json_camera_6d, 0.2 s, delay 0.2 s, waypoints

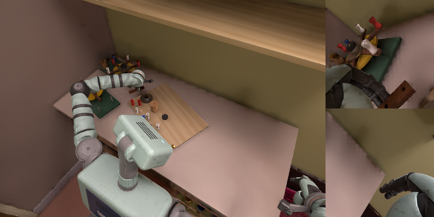R 376 254 533, 2 61 79, 53 -68 51, 81, tips 13 -10 103, 18 89 104, 3 90 105. L -161 -127 1173, 3 61 80, 43 71 -56, 12, tips 13 -27 105, 20 -52 105, 6 -52 105. Base. Camera 919, -3 -61 -79
{"right": {"position": [0.376, 0.254, 0.533], "rotation": [-0.845, -0.411, 0.342, 0.534, -0.676, 0.508], "gripper": 0.081, "thumb": [0.013, -0.010, 0.103], "index": [0.018, 0.089, 0.104], "middle": [0.003, 0.090, 0.105]}, "left": {"position": [-0.161, -0.127, 1.173], "rotation": [0.902, -0.361, 0.238, 0.431, 0.710, -0.557], "gripper": 0.012, "thumb": [0.013, -0.027, 0.105], "index": [0.020, -0.052, 0.105], "middle": [0.006, -0.052, 0.105]}, "base": [0.000, 0.000, 0.000]}

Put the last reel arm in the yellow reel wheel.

{"right": {"position": [0.376, 0.254, 0.533], "rotation": [-0.845, -0.409, 0.346, 0.534, -0.676, 0.507], "gripper": 0.081, "thumb": [0.013, -0.010, 0.103], "index": [0.018, 0.089, 0.104], "middle": [0.003, 0.090, 0.105]}, "left": {"position": [-0.273, -0.137, 1.162], "rotation": [0.923, -0.320, 0.215, 0.385, 0.726, -0.570], "gripper": 0.001, "thumb": [0.014, -0.040, 0.101], "index": [0.019, -0.046, 0.104], "middle": [0.005, -0.046, 0.103]}, "base": [0.000, 0.000, 0.000]}
